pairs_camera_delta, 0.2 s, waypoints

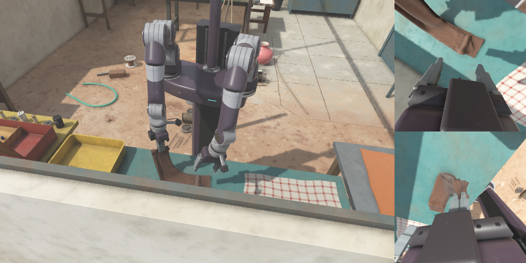R -166 75 1187, -2 73 68, -50 -60 63, 5. L 36 157 1124, -31 63 71, 94 10 32, 80. Base. Camera 1032, 3 -73 -68

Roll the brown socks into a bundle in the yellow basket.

R: position x=-32 y=-23 z=-36 rotation rx=-1.7 ry=+1.0 rz=+0.3 grip=-5 | L: position x=-82 y=+17 z=-26 rotation rx=-2.2 ry=-18.9 rz=-1.8 | base forward=+0 left=+0 turn_left=+0.0
